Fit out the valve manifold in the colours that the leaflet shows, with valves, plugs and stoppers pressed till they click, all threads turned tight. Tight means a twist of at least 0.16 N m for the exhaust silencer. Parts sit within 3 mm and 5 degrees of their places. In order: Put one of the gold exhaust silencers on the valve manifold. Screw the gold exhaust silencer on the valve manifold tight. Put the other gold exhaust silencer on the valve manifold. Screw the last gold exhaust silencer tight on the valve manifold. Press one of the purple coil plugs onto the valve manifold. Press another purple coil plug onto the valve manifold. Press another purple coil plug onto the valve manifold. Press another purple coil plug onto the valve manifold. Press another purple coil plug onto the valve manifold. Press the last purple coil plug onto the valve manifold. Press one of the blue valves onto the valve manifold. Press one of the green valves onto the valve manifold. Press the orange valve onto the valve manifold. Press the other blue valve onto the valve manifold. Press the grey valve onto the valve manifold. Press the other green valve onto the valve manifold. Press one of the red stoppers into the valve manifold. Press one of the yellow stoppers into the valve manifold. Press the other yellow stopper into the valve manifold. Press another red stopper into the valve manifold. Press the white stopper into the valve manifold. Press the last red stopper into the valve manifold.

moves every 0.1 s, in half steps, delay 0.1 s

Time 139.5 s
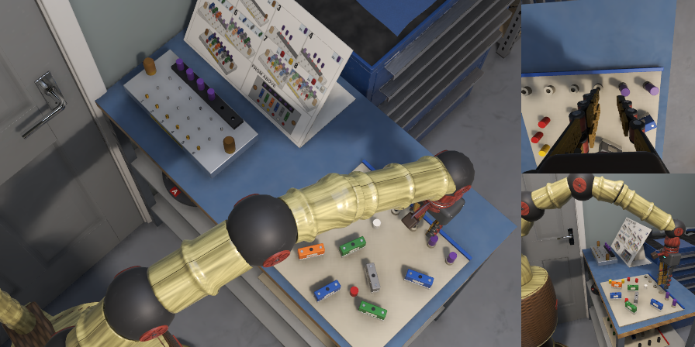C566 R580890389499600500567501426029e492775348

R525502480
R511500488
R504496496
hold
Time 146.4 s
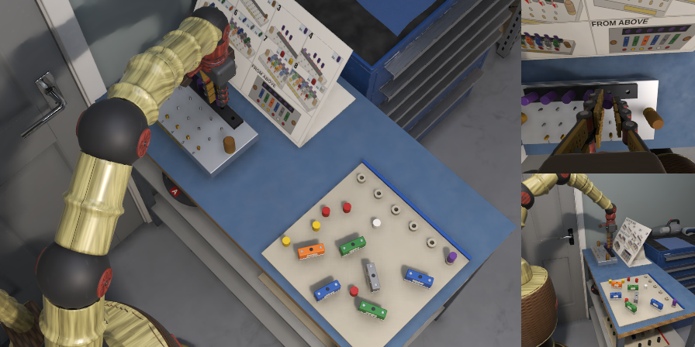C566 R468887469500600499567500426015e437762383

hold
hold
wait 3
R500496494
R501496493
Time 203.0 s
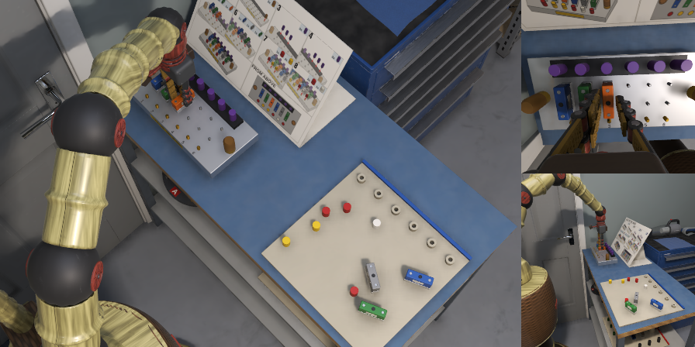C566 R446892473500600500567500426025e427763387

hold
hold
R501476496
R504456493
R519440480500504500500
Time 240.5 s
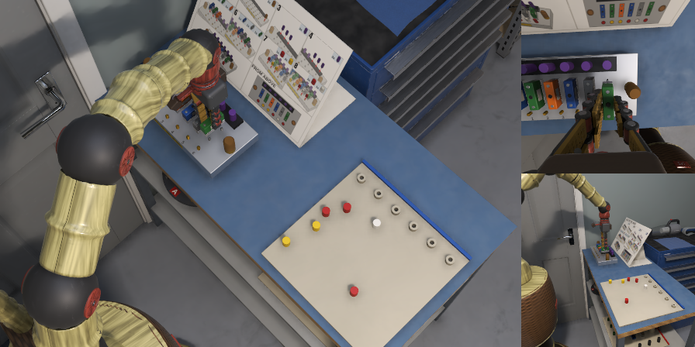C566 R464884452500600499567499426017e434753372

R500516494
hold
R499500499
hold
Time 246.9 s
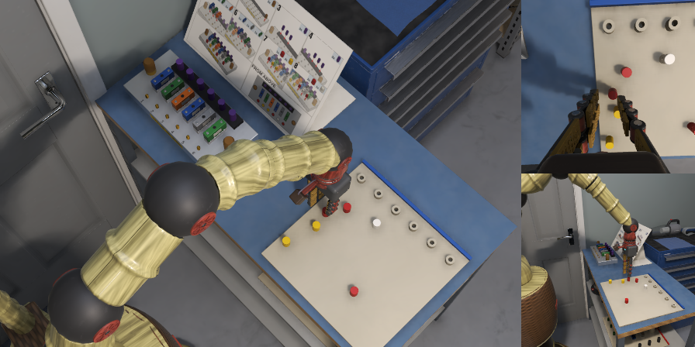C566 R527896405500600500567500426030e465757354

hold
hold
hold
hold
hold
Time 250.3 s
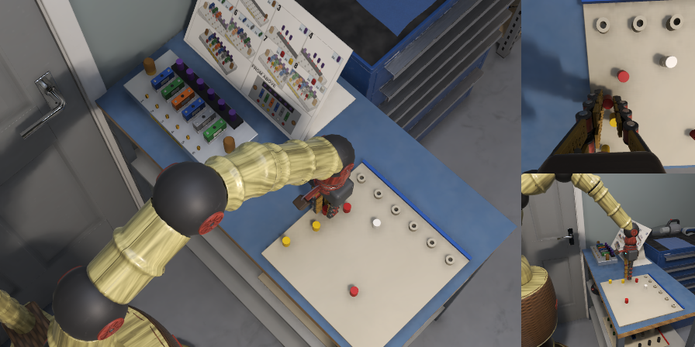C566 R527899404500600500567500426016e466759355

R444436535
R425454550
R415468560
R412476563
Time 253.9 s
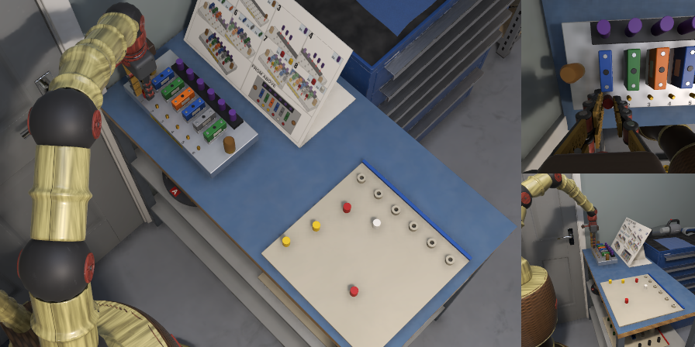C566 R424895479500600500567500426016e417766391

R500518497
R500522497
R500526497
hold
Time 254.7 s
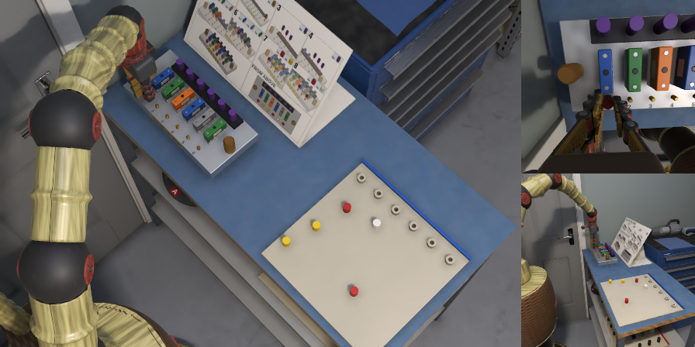C566 R424897479500600500567500426016e417768392

R500492497
hold
R500490497
hold
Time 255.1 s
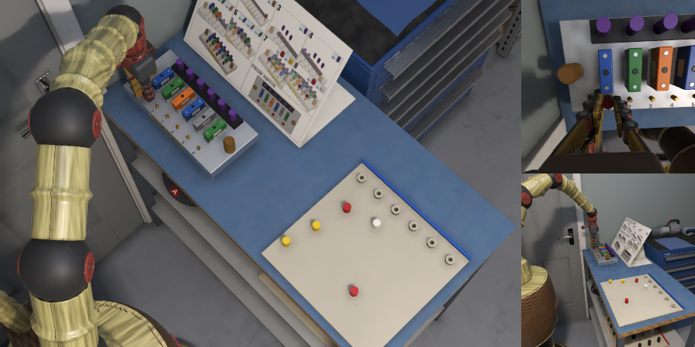C566 R424897479500600500567500426016e417767391

hold
R500490497500500500510
hold
hold
hold
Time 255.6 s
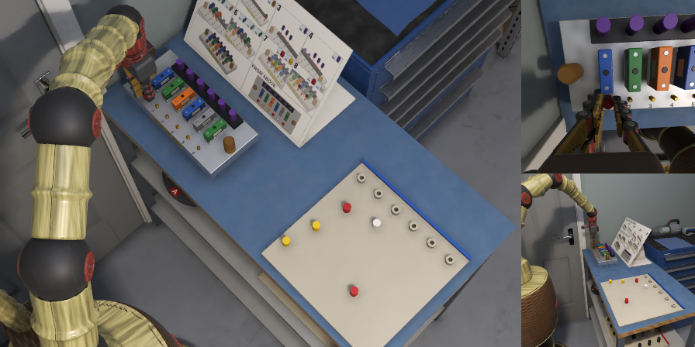C566 R424897479500600500567500425016e417767391

hold
hold
hold
hold
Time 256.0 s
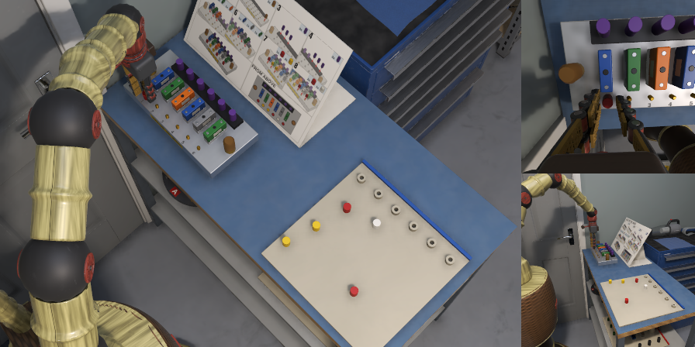C566 R424896479500600500567500426026e417767391

R500498497
hold
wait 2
R500476497
R501456496
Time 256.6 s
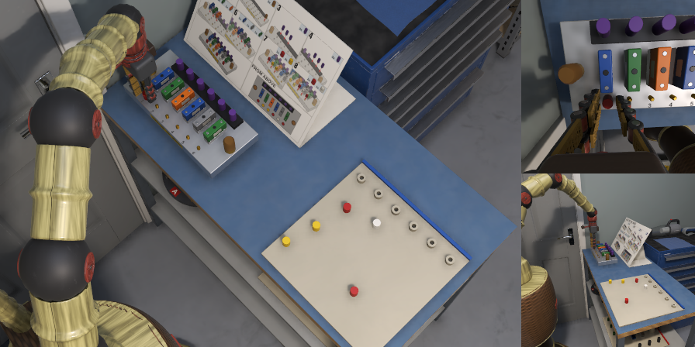C566 R424896479500600500567500426026e417767391

R508432488
R518426473500500500504
R538434451
R558456431
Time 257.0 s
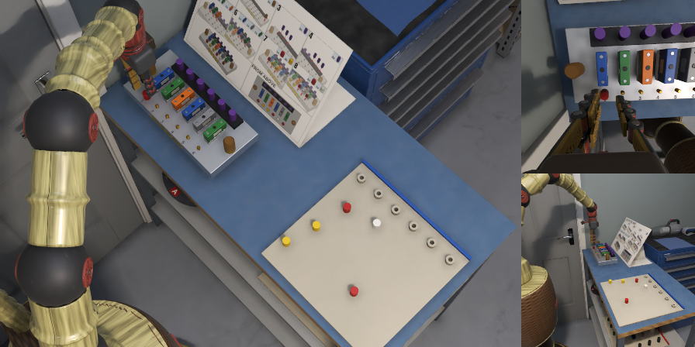C566 R426884477500600500567500426026e417760385

R570478418
R573492418
R571502416
R571502416
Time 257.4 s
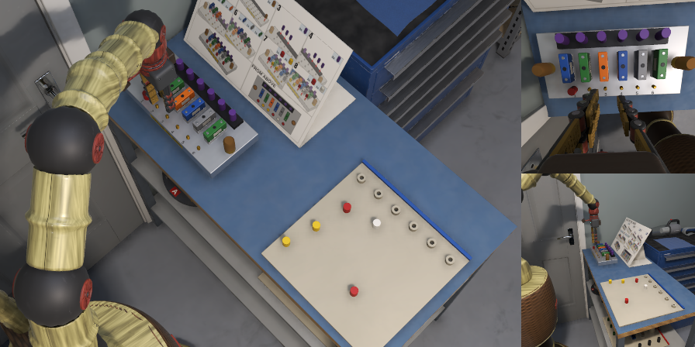C566 R441879459499600501567501426030e424750371

R571504413
R571506413
R571506416
R571508416
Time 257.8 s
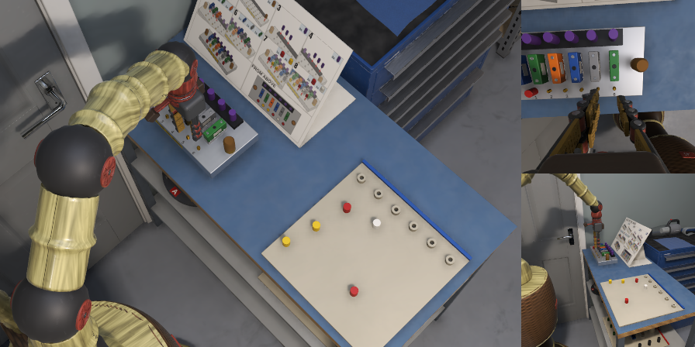C566 R457881441499600501567501426030e430746361

R571510416
R573512415
R573514415
R571516416
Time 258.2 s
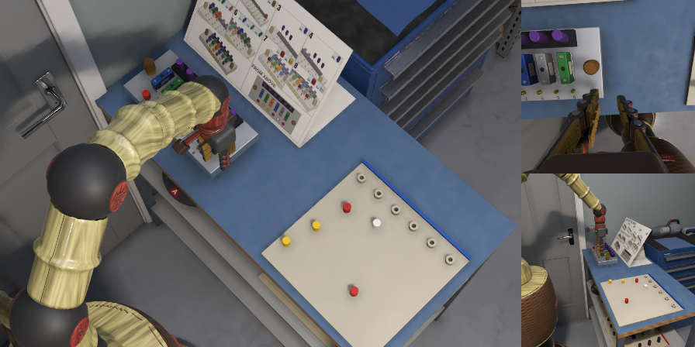C566 R472884424499600501567501426030e436744353

R570518418
R570518418
R571520416
R570522418
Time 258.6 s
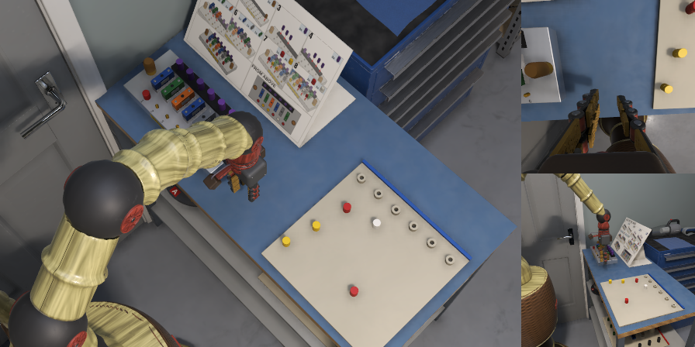C566 R487888407499600501567501426030e442744347

R565524423
R556526432
R545524447
R533518460
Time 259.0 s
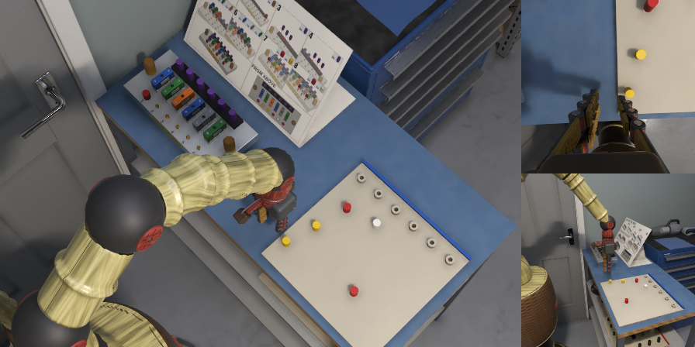C566 R500894392499600501567501426030e449746344

R521508475
R512502484
R505500491
hold
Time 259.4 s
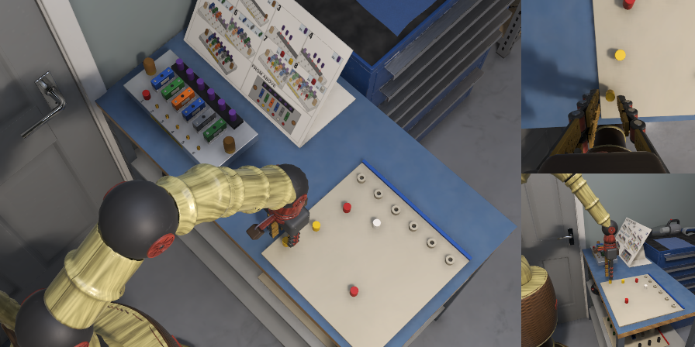C566 R504896387499600500567501426030e451747343

Re509494511
hold
hold
R500514497
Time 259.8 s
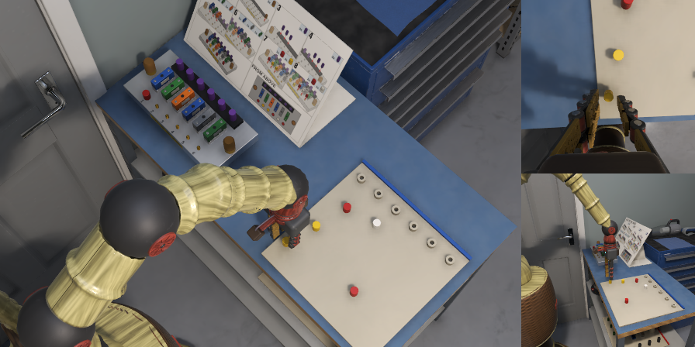C566 R504896387500600500567500426030e452747343

R501528496
R501528496
R500516497
R499510499
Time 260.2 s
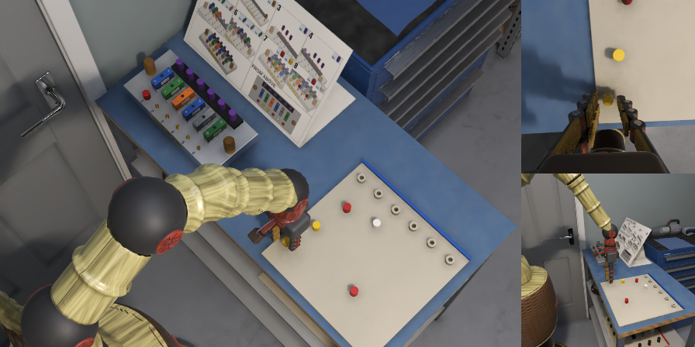C566 R505901387499600500567500426030e454749345

R497508497
hold
hold
R500496497501498499470
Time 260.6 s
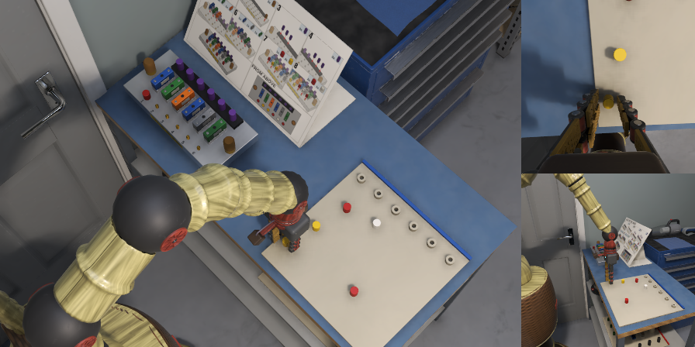C566 R504903387500600500567500426030e455750346

hold
R500498497500500500500
hold
hold
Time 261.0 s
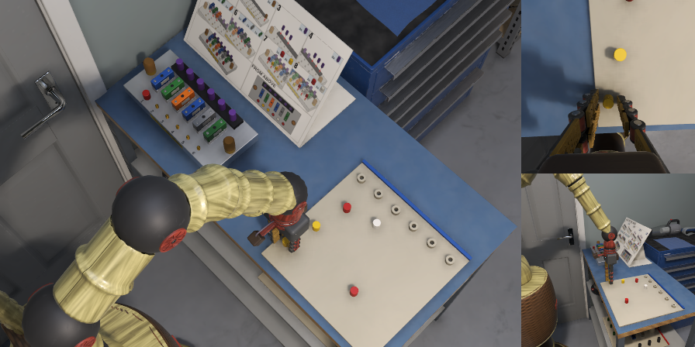C566 R505903387500600500567500426030e455750346

R500496497
hold
hold
hold
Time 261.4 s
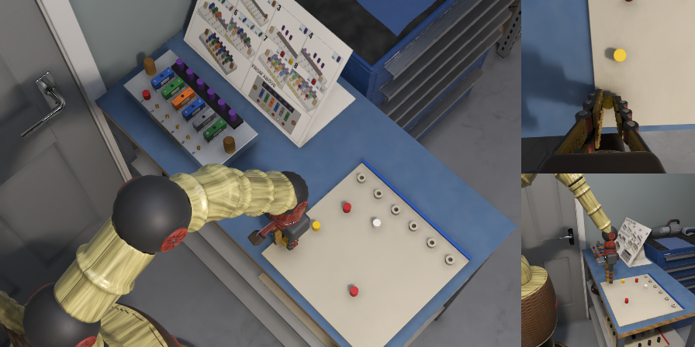C566 R505903387500600500567500426016e455750346

hold
hold
hold
R499478499
R496458502
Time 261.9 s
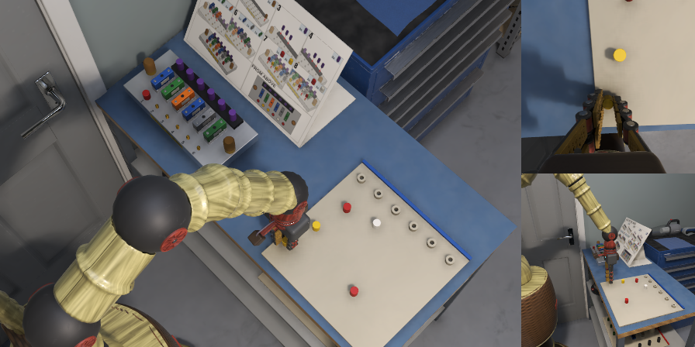C566 R505903387500600500567500426016e455749345

R485440513
R470438529
R452444551
R439456567
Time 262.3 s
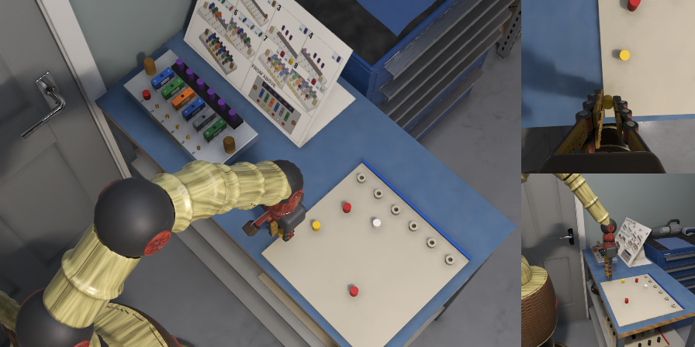C566 R502893390500600500567500426016e449745343

R433468574
R431476575
R431480575
R430480574
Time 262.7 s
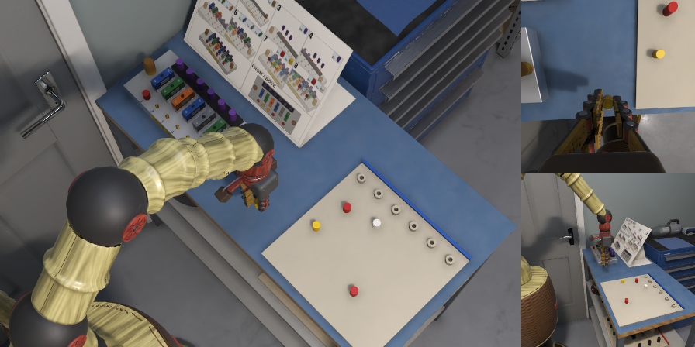C566 R486885408501600499567499426016e439742348

R430482574
R428484575
R430486577
R430486577
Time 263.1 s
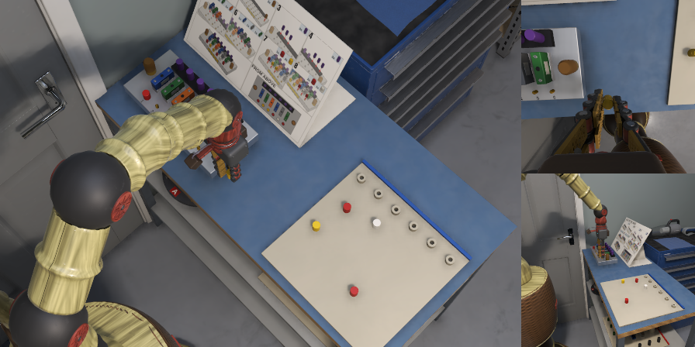C566 R471882424501600499567499426016e433743355

R430488577
R430488577
R428490575
R430490577
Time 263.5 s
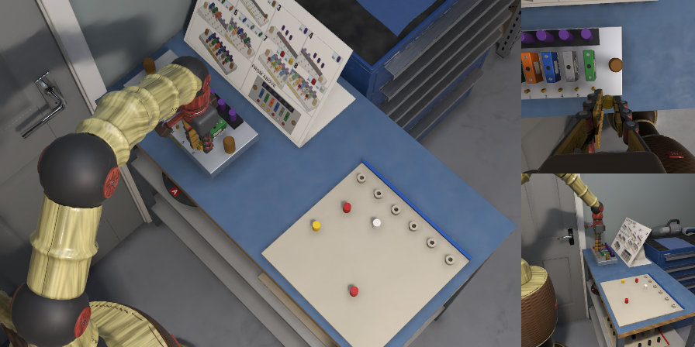C566 R456880441501600499567499426016e428746363

R430492577
R430496577
R430500574
R432508571
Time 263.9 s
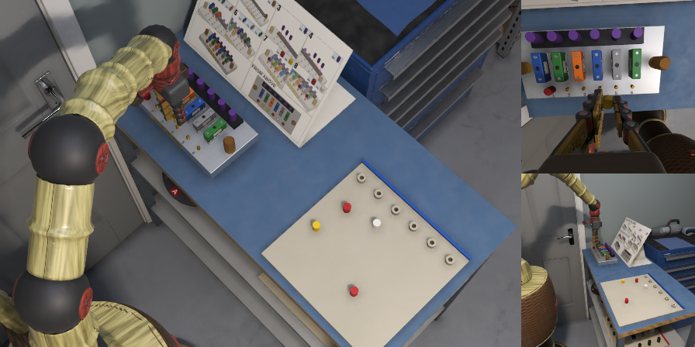C566 R441879458501600499567499426016e422751374

R442524561
R455540548
R474546528
R490542510
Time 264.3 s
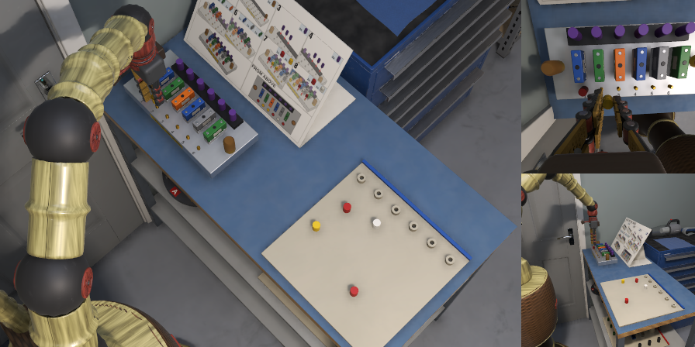C566 R431884470501600499567499426016e419757382

R499530499
R501516496
hold
hold
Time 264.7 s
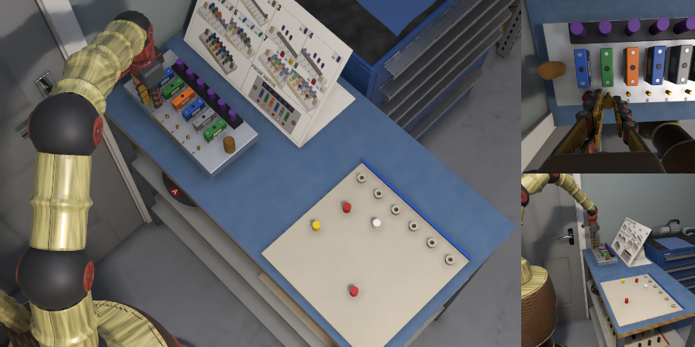C566 R430892471500600500567500426016e419761385

hold
R500502497
R501506499
R504508498
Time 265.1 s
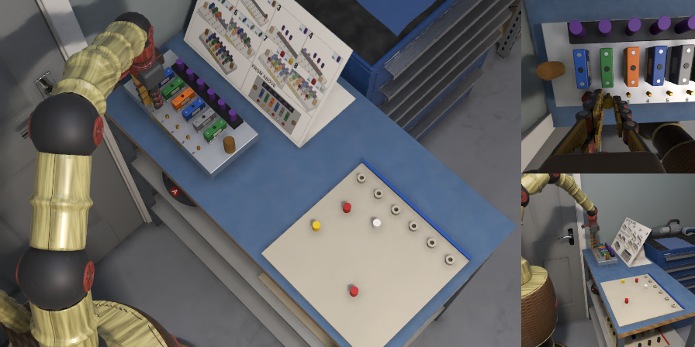C566 R430893471500600500567500426016e419762386

R504508498
R501510499
R500512497
R498516496
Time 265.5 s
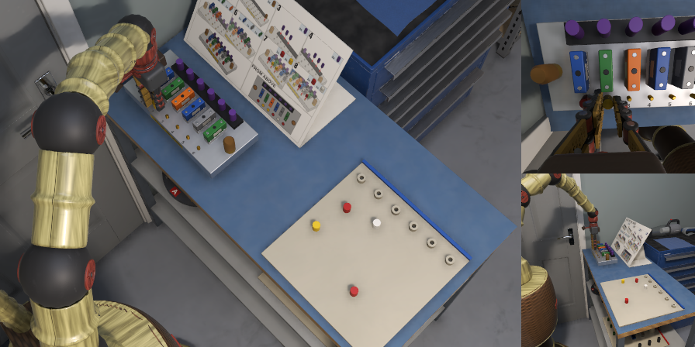C566 R430896471500600500567500426016e420763387

R498516496
R498520496
R500524497
R500526497
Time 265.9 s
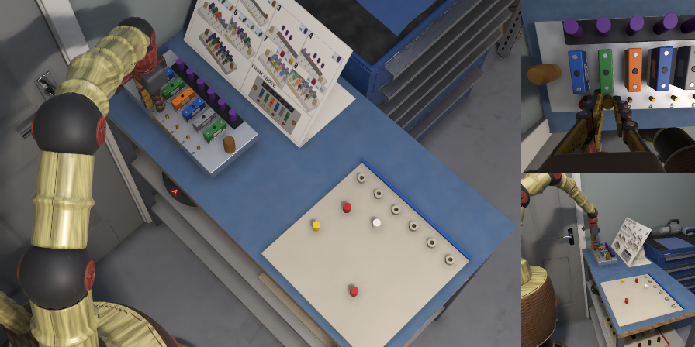C566 R430897471500600500567500426016e420764388

R500522497
R500514497
R500504497
R500498497
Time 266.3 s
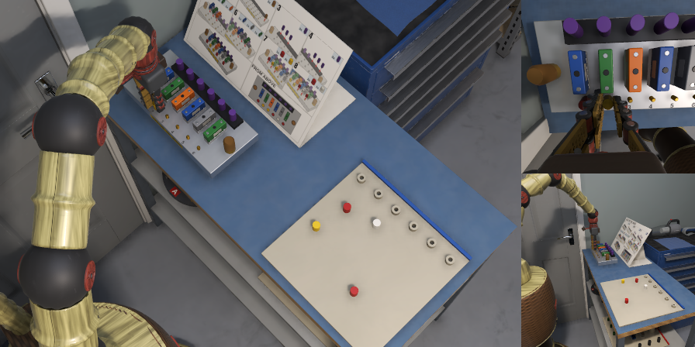C566 R430897471500600500567500426016e420764388

R498492496
R498490496
hold
hold
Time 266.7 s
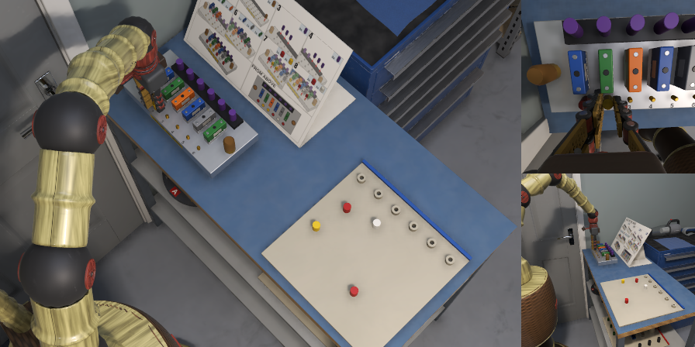C566 R430897471500600500567500426016e420763387

R500490497500500500510
hold
hold
hold
hold
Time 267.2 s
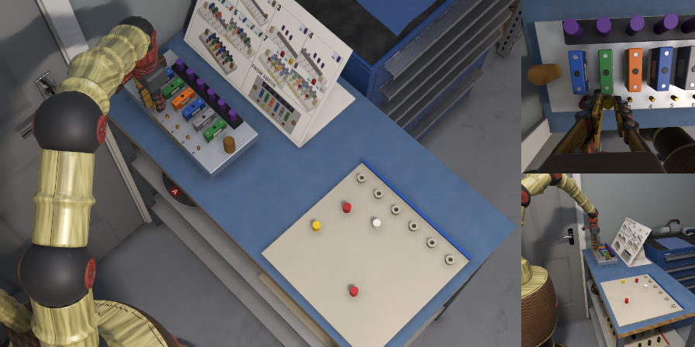C566 R430896472500600500567500426023e420763387

hold
hold
hold
hold
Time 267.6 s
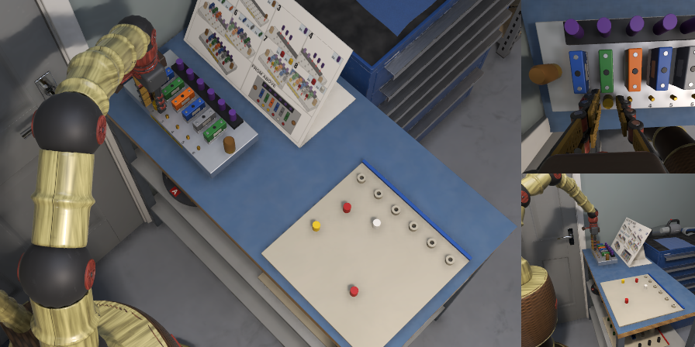C566 R430896472500600500567500426026e420763387

R498496496
hold
hold
R498496496
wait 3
R500478497
R501456496
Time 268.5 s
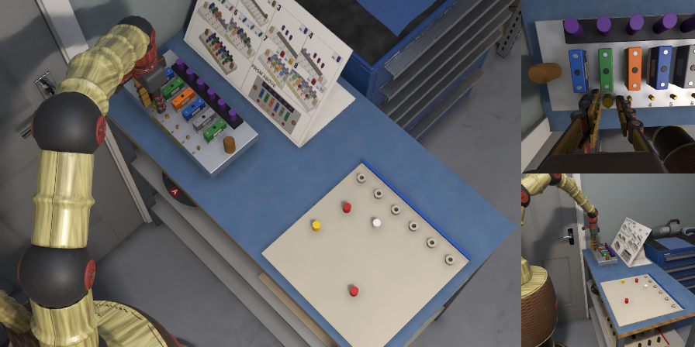C566 R430896471500600500567500426026e420763387

R507434490
R519426477500500500504
R544434459
R566454442
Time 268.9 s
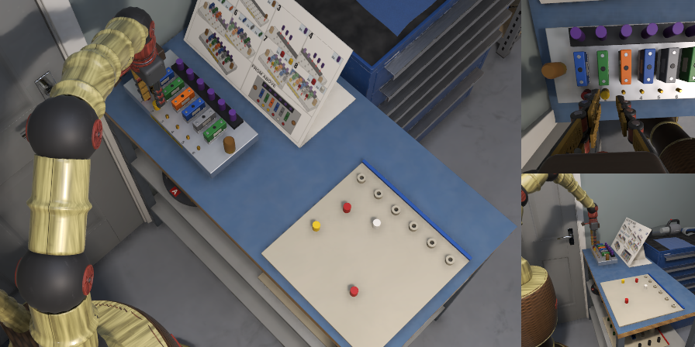C566 R433883469500600500567500426026e421754378

R579478432
R582492431
R582500431
R582502429
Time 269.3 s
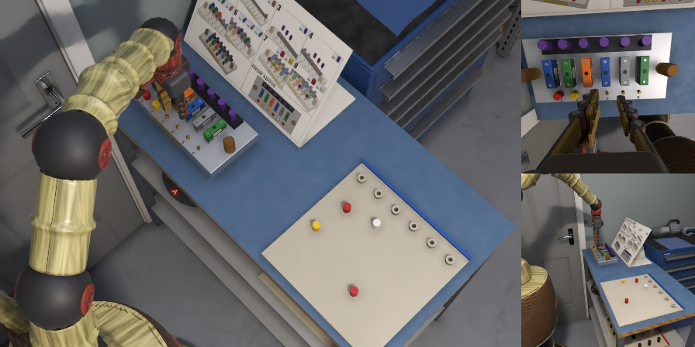C566 R450879455499600501567501426030e428749369

R582504429
R580506427
R582508429
R583508430
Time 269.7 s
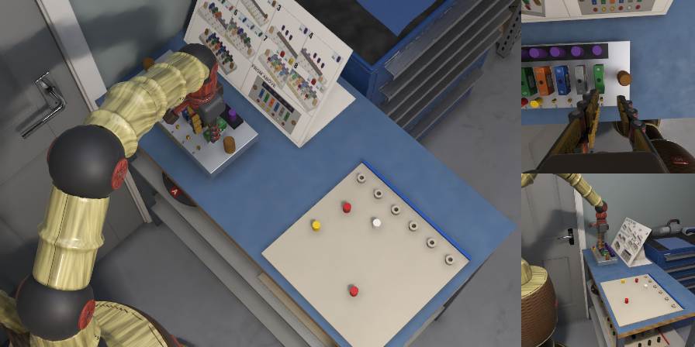C566 R467881440499600500567501426030e435747362

R582510429
R582512429
R580514430
R580514430
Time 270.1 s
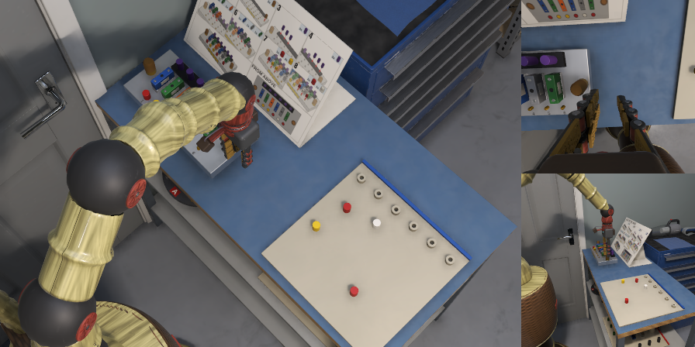C566 R485884426499600501567501426030e442747357

R580516430
R580518430
R580520430
R579522432
